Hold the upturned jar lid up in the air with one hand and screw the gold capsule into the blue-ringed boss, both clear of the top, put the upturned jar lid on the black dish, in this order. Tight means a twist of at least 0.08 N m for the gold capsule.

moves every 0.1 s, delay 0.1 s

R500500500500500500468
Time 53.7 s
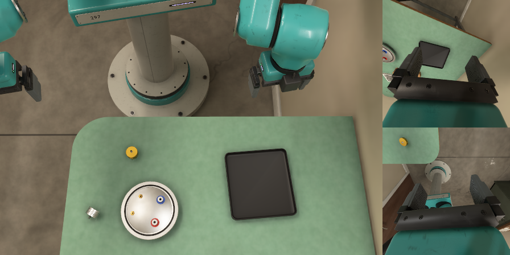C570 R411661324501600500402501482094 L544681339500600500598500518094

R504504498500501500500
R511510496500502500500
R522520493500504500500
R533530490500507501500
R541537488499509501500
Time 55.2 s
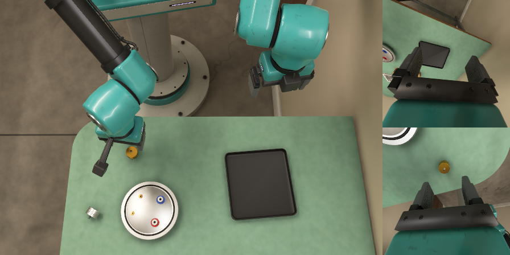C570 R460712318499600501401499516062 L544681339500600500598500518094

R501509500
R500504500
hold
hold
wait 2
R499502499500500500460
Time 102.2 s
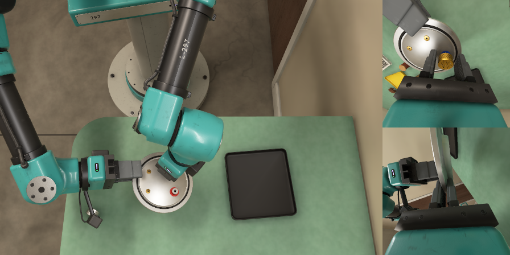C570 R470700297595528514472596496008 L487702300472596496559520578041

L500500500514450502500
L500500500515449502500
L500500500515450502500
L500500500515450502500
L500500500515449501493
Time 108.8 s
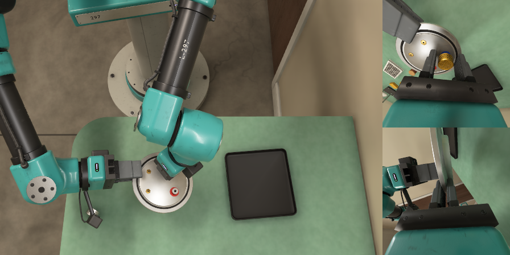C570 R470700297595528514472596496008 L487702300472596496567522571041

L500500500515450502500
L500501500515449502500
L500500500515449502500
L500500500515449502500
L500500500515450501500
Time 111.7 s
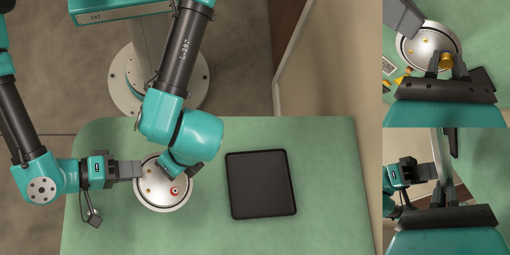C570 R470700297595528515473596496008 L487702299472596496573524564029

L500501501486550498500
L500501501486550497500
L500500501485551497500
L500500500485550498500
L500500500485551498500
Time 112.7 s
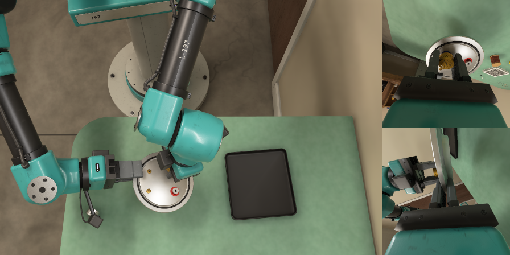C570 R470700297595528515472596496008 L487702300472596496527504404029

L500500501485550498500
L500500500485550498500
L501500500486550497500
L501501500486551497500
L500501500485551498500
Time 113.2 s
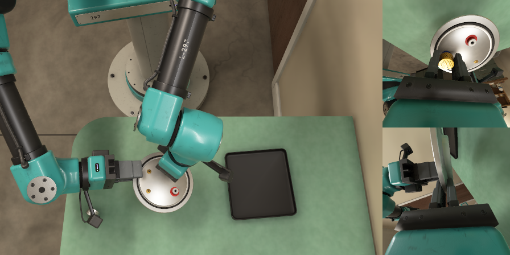C570 R470700297595528514473596496008 L487702300472596496437479425029

L500500500485550498500
L500500501486549498512
L500500501490537498500
L500500500495516499500
L500500500502491500500
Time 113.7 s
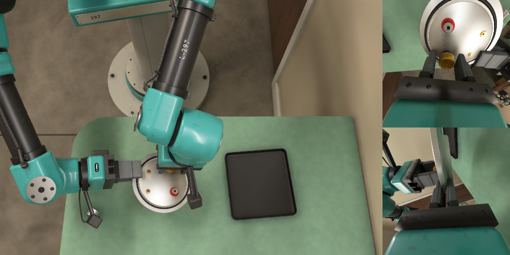C570 R470700297595528514472596496008 L487702300472596496404472499041

L500500500510467501500
L500500500514454502500
L500500500515449502500
L500500500515449502500
L500500500515450502500
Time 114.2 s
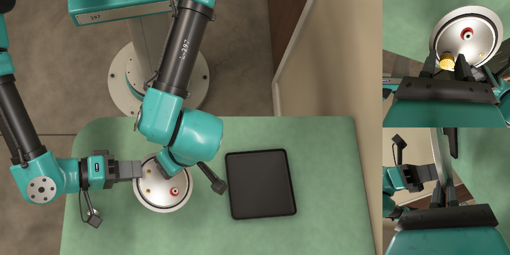C570 R470700297595528514472596496008 L487702300472596496424475440041

L500500500515450502500
L500500500515449502500
L500500500515450501500
L500500500515450501500
L500500500514450502500
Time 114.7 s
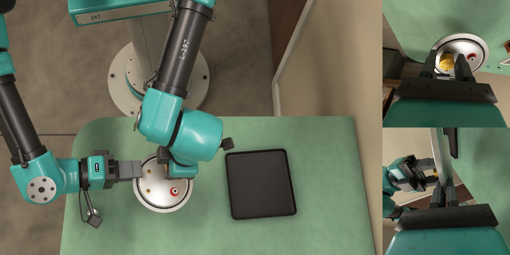C570 R470700297595528514472596496008 L487702300472596497517502402041

L500500500514450502500
L500500500515449502500
L500500500515450502500
L500500500515450502500
L500500500515451502500
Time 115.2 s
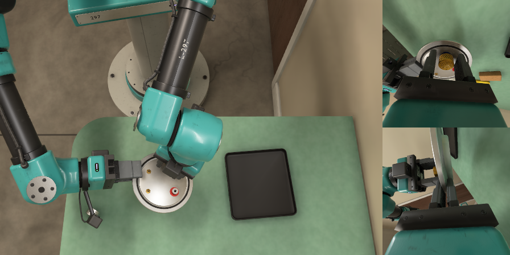C570 R470700297595528514472596496008 L487702300472596496589524460041

L500500500515449502500
L500500500514450502500
L500500500514450502500
L500500500515451502500
L500500500515450502500
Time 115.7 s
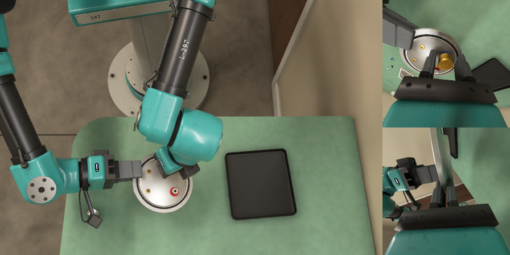C570 R470700297595528514472596496008 L487702300472596496584526547041

L500500500514450502500
L500499500514450502500
L500500500515451502500
L500500500515451502500
L500500500515450502500
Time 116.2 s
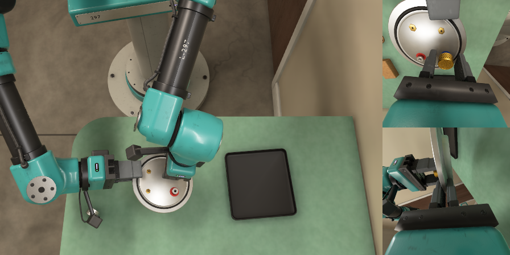C570 R470700297595528514472596496008 L487702300472596497498503600041

L500500500515449502500
L500500500515449501493
L500500500514450501500
L500500500512456502500
L500500500507476501493
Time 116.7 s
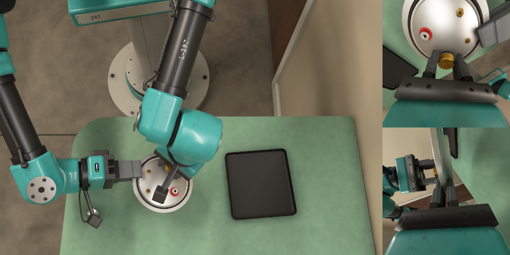C570 R470700297595528514472596496008 L487702300472596496423480561034

hold
L500500500500499500493
L500500500500500500500
hold
hold
L500500500494521499500
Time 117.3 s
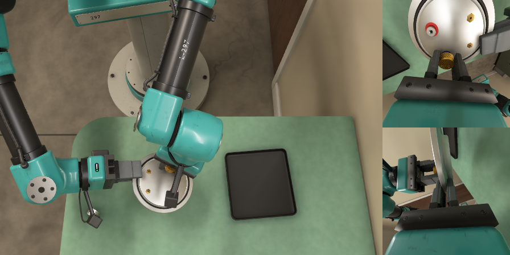C570 R470700297595528514472596496008 L487702300472596496412476541029

L500500500487543498500
L500500500486549498500
L500500500486549498500
L500500500485550498500
L500500501485551498500
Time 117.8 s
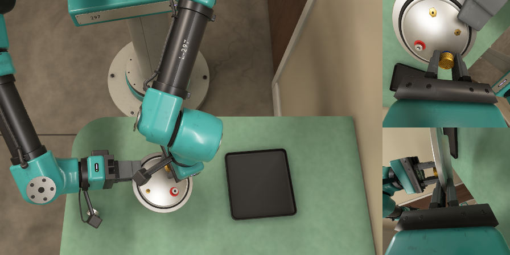C570 R470700297595528514473596496008 L487702300472596496468495595029

L500500501486551498500
L500500500486551498500
L500500500486550498500
L500500501486550498500
L500500501486550498500
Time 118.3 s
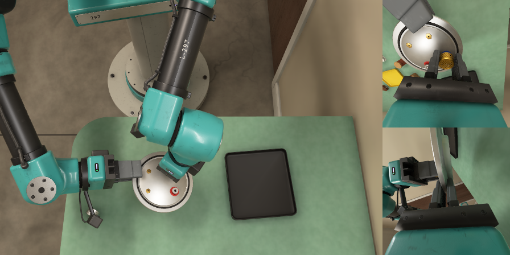C570 R470700297595528515473596496008 L487702300472596496559521578029

L500500501486551498500
L500500501486551497500
L500501500485550497500
L500501500486550498500
L500500501486550498500
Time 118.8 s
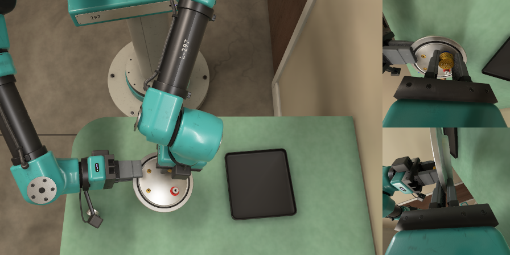C570 R470700297595528515473596496008 L487702300472596496595528489029

L500500501485550497500
L500500500485551497500
L500501500486550498500
L501500501485550498500
L501500501485551498500
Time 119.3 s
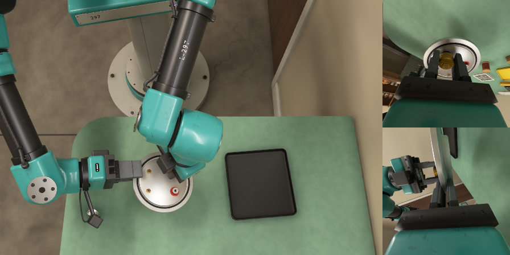C570 R470700297595528515472596496008 L486702300472596496553513416029

L501500500485551497500
L500501500485549498500
L500500500486550498500
L501500500486550497500
L501500500485550498500
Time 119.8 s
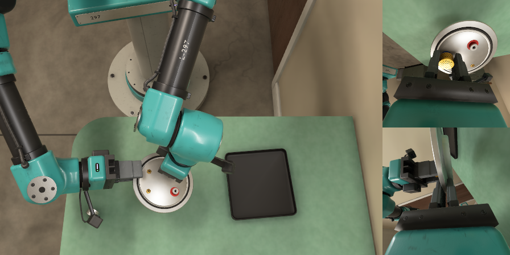C570 R470700297595528514472596496008 L486702300472596497453483414029

L501500501485550498500
L500500500485550498500
L500500500486550497512
L500501500490537498500
L500500500495516499500
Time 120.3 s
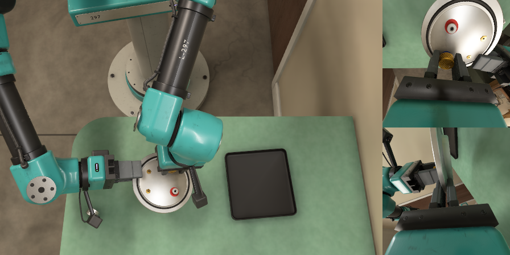C570 R470700297595528514473596496008 L487702300472596496405472485029

L500500500503491500500
L500499500510467501500
L500500500514453502500
L500499500515449502500
L500500500515450502500
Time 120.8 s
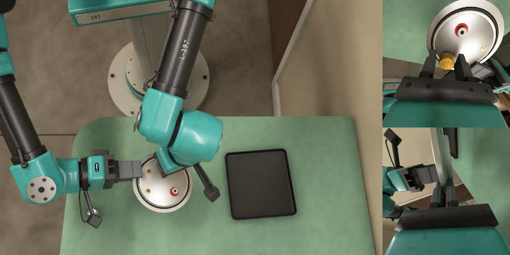C570 R470700297595528514472596496008 L487702300472596497418474448041

L500500500514450502500
L500500500514450501500
L500500500515449502500
L500501500515450502500
L500500500515450502500
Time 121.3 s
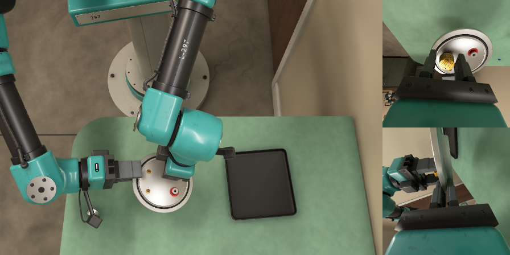C570 R470700297595528514472596496008 L487702300472596496498495400041

L500500500515451502500
L500500500515449502500
L500500500515450502500
L500499500515450502500
L500500500515450502500
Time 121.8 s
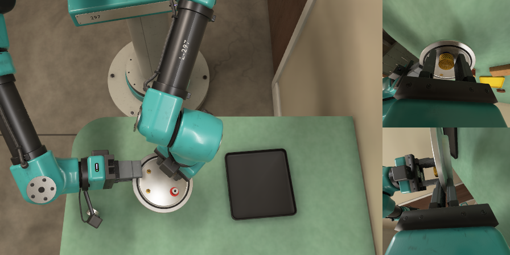C570 R470700297595528514472596496008 L487702300472596497579521443041

L500500500515450502500
L500500500514451501500
L500500500515450501500
L500500500515450502500
L500500500514449502500
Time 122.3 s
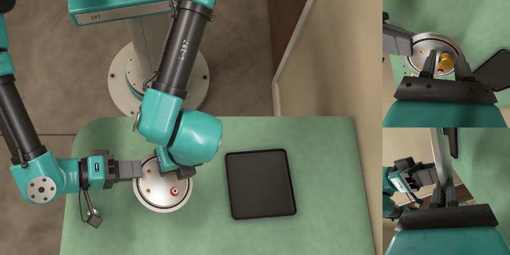C570 R470700297595528514472596496008 L487702300472596497589527538041

L500500500514450502500
L500500500515450502500
L500500500515450502500
L500500500515450502500
L500500500514450502500
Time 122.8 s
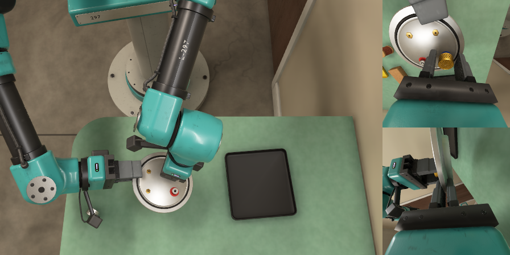C570 R470700297595528514472596496008 L487702300472596497516508598041

L500500500514450502500
L500499501515449502500
L500500500515450502493
L500500500515450502500
L500501500513456501493
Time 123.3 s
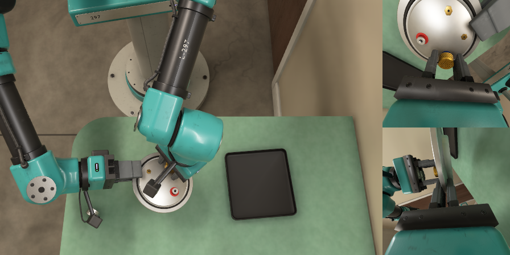C570 R470700297595528514472596496008 L487702300472596496430482569034

L500500500507476501500
L500500500502493500493
hold
hold
L500500500494521499500
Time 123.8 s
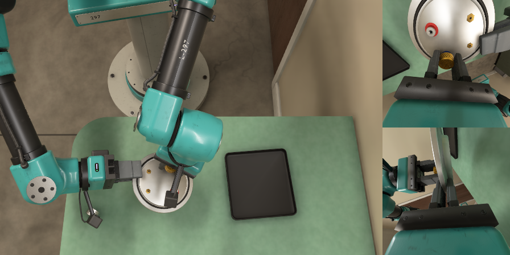C570 R470700297595528514472596496008 L487702300472596496412476542029

L500500500487542499500
L500500500485550498500
L500500500486550498500
L500500500486551498500
L500500500486550498500
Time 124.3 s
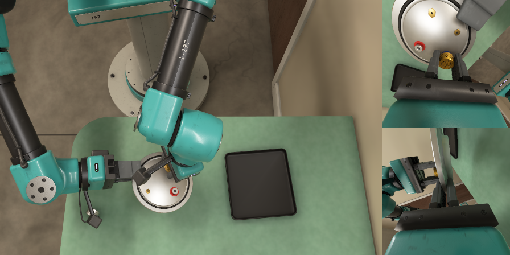C570 R470700297595528514472596496008 L487702300472596496470495595029

R500499500499500499500 L500500501485550498500
L500500501486549498500
L500500500486551498500
L499501500486551498500
L500501501486550498500
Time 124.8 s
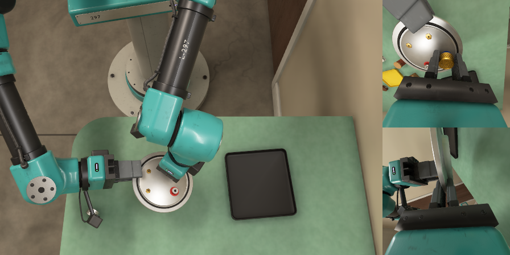C570 R470700297595528515473596496008 L487702299472596496559521578029

L500500501485551498500
L500500501486550498500
L500500501486551497500
L500501500486551497500
L500501500486550498500
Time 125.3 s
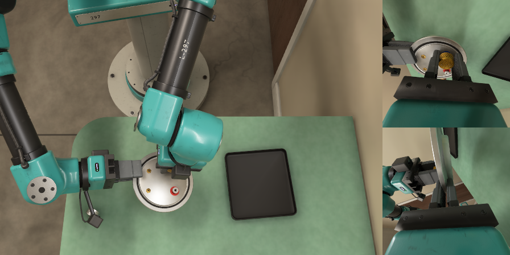C570 R470700297595528515473596496008 L487702300472596496596528490029

L500500500485551498500
L501500501485550498500
L501500501485551498500
L501500500485550498500
L500500500485550497500
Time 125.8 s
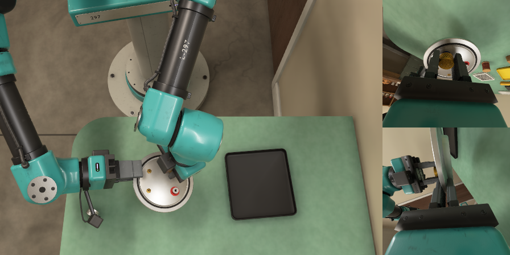C570 R470700297595528515472596496008 L486702300471596496544509410029

L500500500486549497500
L500501501486551498500
L501501501485551498500
L501500500485550498500
L501500500486551497500
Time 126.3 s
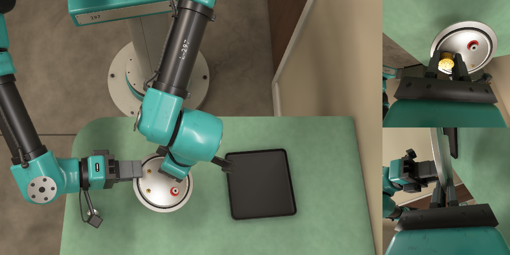C570 R470700297595528514472596496008 L486702300472596496461485409029

L500501500486551497500
L500500500485551498500
L500500500486549498512
L501500500490536498500
L500500500495516499500
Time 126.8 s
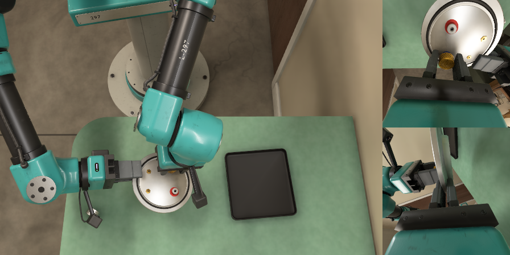C570 R470700297595528514473596496008 L486702300472596496404472493037

L500500500503490500500
L500500500510467501500
L500500500514454502500
L500500500515449502500
L500500500514450502500
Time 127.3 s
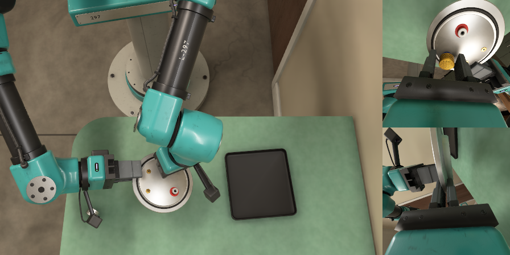C570 R470700297595528514472596496008 L487702300472596497418474449041

L500500500514450502500
L500500500515450502500
L500500500515450502500
L500500500515450502500
L500500500515450502500
